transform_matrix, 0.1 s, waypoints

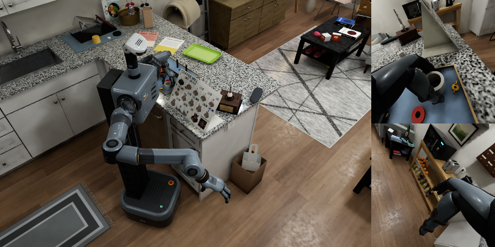R 627 -446 314, 0 0 -100, 100 7 0, 96, tips 16 -13 122, 29 106 123, 6 107 124, -18 107 121. L -3 580 41, -10 -34 -93, -96 28 0, 67, tips 17 -3 124, 27 -88 125, 6 -87 125, -13 -41 67. Base. Camera 739 -1152 1494, -23 66 -71, 95 30 -2
right matrix: -0.067 0.998 -0.002 0.627 0.998 0.067 0.001 -0.446 0.001 -0.002 -1.000 0.314; gripper: 0.096; thumb: 0.016 -0.013 0.122; index: 0.029 0.106 0.123; middle: 0.006 0.107 0.124; ring: -0.018 0.107 0.121
left matrix: -0.258 -0.961 -0.101 -0.003 -0.898 0.277 -0.342 0.580 0.357 0.002 -0.934 0.041; gripper: 0.067; thumb: 0.017 -0.003 0.124; index: 0.027 -0.088 0.125; middle: 0.006 -0.087 0.125; ring: -0.013 -0.041 0.067
base: 0.000 0.000 0.000

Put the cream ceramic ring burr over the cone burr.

right matrix: -0.072 0.997 0.005 0.628 0.997 0.072 -0.001 -0.446 -0.002 0.005 -1.000 0.314; thumb: 0.017 -0.012 0.122; index: 0.029 0.107 0.123
left matrix: -0.258 -0.961 -0.101 -0.004 -0.898 0.277 -0.342 0.580 0.357 0.002 -0.934 0.041; gripper: 0.058; thumb: 0.017 -0.006 0.124; index: 0.027 -0.081 0.125; middle: 0.006 -0.079 0.125; ring: -0.013 -0.040 0.066
base: 0.000 0.000 -0.001
